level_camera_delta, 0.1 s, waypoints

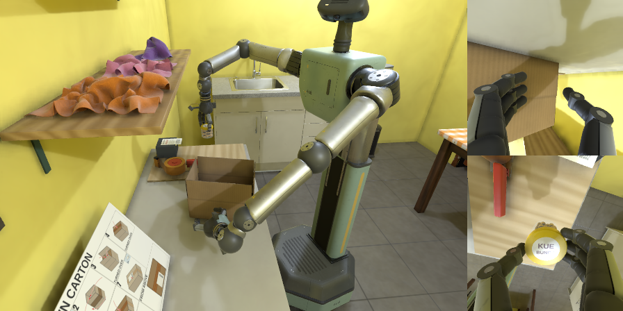R -157 600 1374, -1 100 -1, -42 0 91, 61, tips 0 -39 145, 23 33 146, 0 40 147, -23 33 146. L -105 708 746, -38 42 82, -91 -1 -42, 59, tips 0 39 145, 23 -38 147, 0 -38 147, -23 -38 147. Base. Camera 786, 0 50 87, 100 1 0

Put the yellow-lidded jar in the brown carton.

R511472403500478500485t500516497i500493499m500486498r500493499 L500501499500499499501t500500500i500500500m500500500r500500500 B500501500
